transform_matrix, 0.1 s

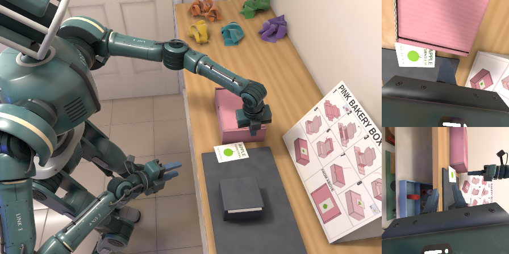R 402 -53 63, 63 68 -37, 26 27 93, 33. L 648 126 93, 11 15 -98, 96 25 14, 0. Base. Camera 574 -607 917, -14 65 -74, 98 17 -3
right matrix: -0.733 0.260 0.629 0.402 0.680 0.265 0.683 -0.053 0.011 0.929 -0.371 0.063; gripper: 0.033
left matrix: -0.262 0.959 0.106 0.648 0.958 0.246 0.147 0.126 0.115 0.140 -0.983 0.093; gripper: 0.000
base: 0.000 0.000 0.000

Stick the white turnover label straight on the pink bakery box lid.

right matrix: -0.733 0.259 0.629 0.402 0.680 0.265 0.683 -0.052 0.011 0.929 -0.371 0.063
left matrix: -0.269 0.959 0.088 0.646 0.953 0.251 0.169 0.129 0.140 0.129 -0.982 0.058; gripper: 0.001
